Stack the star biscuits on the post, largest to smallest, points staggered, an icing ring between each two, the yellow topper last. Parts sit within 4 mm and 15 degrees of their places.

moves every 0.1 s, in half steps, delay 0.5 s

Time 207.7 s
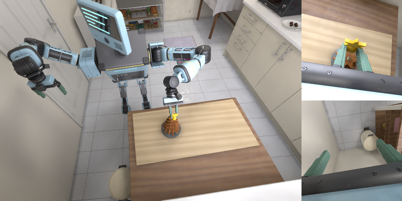C555 R353660373500600500599500516110e316625438 L527697354508574433401500487023e577654445

L499500506
L496502512
L496504519
L493508523
L495506518
L497504507
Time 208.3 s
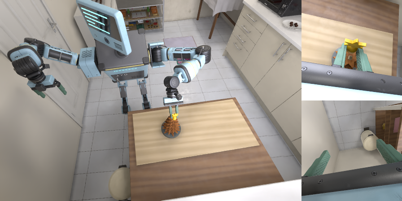C555 R353660373500600500599500516110e316625438 L527698354509575434401500487023e577654444

L500506500
L500508500
L500508500
L500508500
L500514500
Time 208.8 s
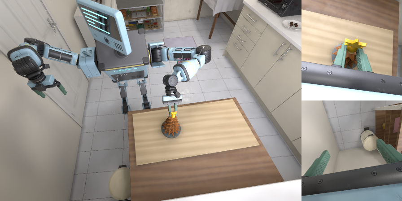C555 R353660373500600500599500516110e316625438 L525699359509574434401500487023e578655446

L500518500
L500516500
L500510500
hold
hold
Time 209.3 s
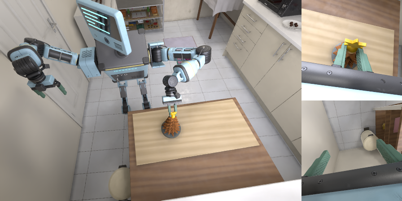C555 R353660373500600500599500516110e316625438 L525701359509574434401500487023e578655446

hold
L500502500500502500531
hold
L501502502500500500500
L500500500
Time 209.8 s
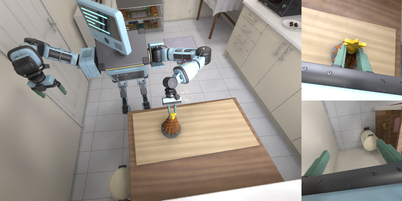C555 R353660373500600500599500516110e316625438 L525704359509574434401500487023e578657446

hold
hold
hold
hold
L500492507
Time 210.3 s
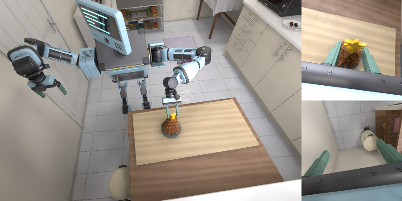C555 R353660373500600500599500516110e316625438 L525704359508574434401500488054e579657446

L498484515
L497474525
L496462535500500500540
L493444542500500500540e509502522
L493432545500500500540e508504521
L495430545500500500540e506498520
L495434545500500500527e503496517
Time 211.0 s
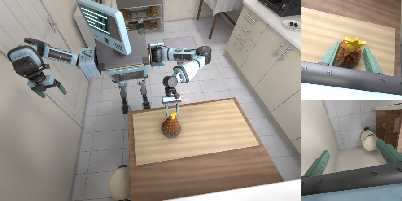C555 R353660373500600500599500516110e316625438 L525703361508574434401500488054e579657447

L493454545e506504513
L495480541
L498498527
L497504514
L499504506
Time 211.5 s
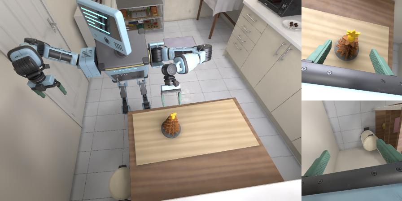C555 R353660373500600500599500516110e316625438 L524685373508574433401500488101e581656454

hold
hold
hold
hold
hold
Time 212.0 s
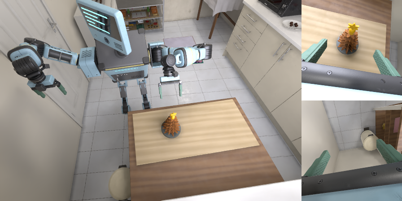C555 R353660373500600500599500516110e316625438 L522681381508574433401500488110e582657456

hold
hold
hold
hold
hold
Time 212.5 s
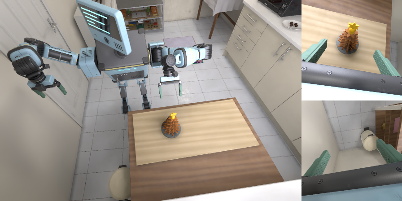C555 R353660373500600500599500516110e316625438 L523682381508574433401500488110e582657457

hold
hold
hold
hold
hold
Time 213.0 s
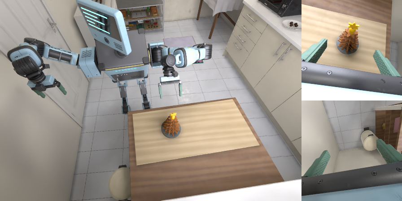C555 R353660373500600500599500516110e316625438 L523682381508574433401500488110e582657457

done
